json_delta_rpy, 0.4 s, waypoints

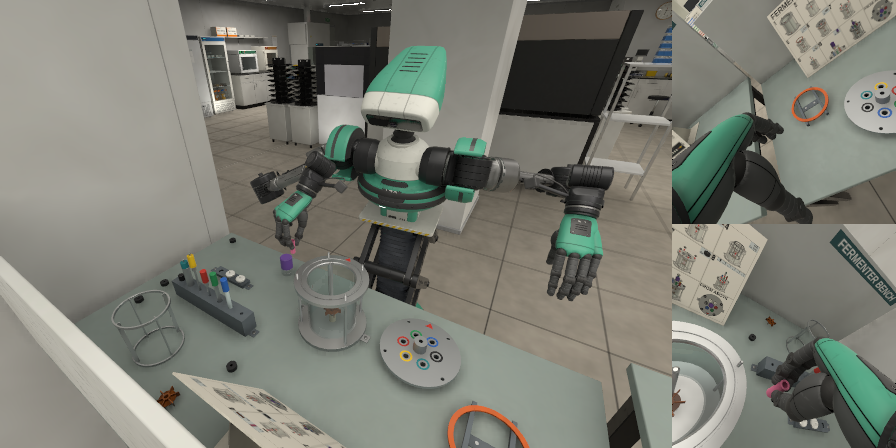R 469 -164 244, 7 -3 -100, 94 -34 8, 4, tips 16 37 124, 24 56 125, 6 55 125, -10 43 56, -22 42 51. L 340 440 263, 0 0 -100, -100 0 0, 96, tips 15 12 123, 21 -106 124, 4 -106 125, -13 -107 122, -28 -104 102. Base. Camera 1018 256 703, -76 -40 -51, -46 89 -1

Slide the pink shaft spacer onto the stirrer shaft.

{"right": {"position": {"x": 5.9, "y": 96.5, "z": 36.9}, "rotation": {"roll": 0.5, "pitch": 0.1, "yaw": 0.2}, "grip": 0.00, "thumb": {"thumb_x": 0.9, "thumb_y": 13.3, "thumb_z": -4.7}, "index": {"index_x": -1.6, "index_y": -6.8, "index_z": -2.4}, "middle": {"middle_x": -0.5, "middle_y": -7.1, "middle_z": -3.6}, "ring": {"ring_x": -0.1, "ring_y": 0.2, "ring_z": -0.1}, "little": {"little_x": 0.4, "little_y": 0.0, "little_z": -0.1}}, "left": {"position": {"x": -0.2, "y": 0.0, "z": -0.1}, "rotation": {"roll": -0.1, "pitch": 0.0, "yaw": 0.0}, "thumb": {"thumb_x": -0.1, "thumb_y": -0.1, "thumb_z": 0.0}, "index": {"index_x": 0.0, "index_y": 0.1, "index_z": 0.0}, "middle": {"middle_x": 0.0, "middle_y": 0.1, "middle_z": 0.0}, "ring": {"ring_x": 0.0, "ring_y": -0.1, "ring_z": 0.0}, "little": {"little_x": 0.0, "little_y": 0.1, "little_z": 0.0}}, "base": {"forward": 0.0, "left": -0.1, "turn_left": 0.0}}
